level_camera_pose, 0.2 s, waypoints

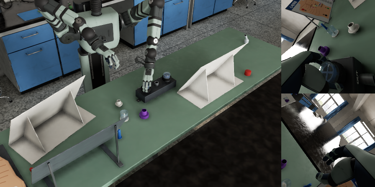R -137 789 1205, 25 94 -21, 72 -33 -61, 29, tips 12 18 104, 20 60 105, 5 60 105, -8 34 56. L 31 1024 1339, -1 100 -1, 14 1 99, 51, tips 13 -8 105, 20 -71 106, 5 -71 106, -8 -34 49. Base. Camera 1097, 0 62 78, 100 0 0
R466697551525594479572467439029t500500500i500500500m500500500r500500500 L508756585499600499514501599051t500500500i500500500m500500500r500500500 B500500500

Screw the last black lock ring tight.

R466697551526594479572467439029r500500501 L508756585499600499557501582036t501476496i499512499m500513498r500499498
